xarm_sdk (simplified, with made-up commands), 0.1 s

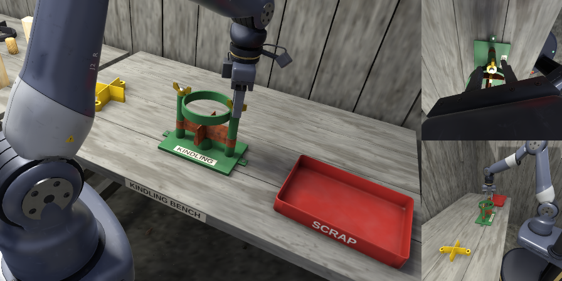R 514 38 939, 0 0 -100, -69 -72 -1, 42. Base. Camera 21 -398 1322, 56 58 -60, 76 -64 8
arm.set_servo_cartesian([514.4, 37.9, 938.9, -179.6, 0.0, -44.0])
arm.set_gripper_position(326)
base.move(0.0, 0.0, 0.0)

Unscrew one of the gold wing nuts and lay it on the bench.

arm.set_servo_cartesian([513.9, 37.6, 939.4, -179.7, 0.0, -43.9])
arm.set_gripper_position(17)
base.move(-0.2, 0.2, 0.0)
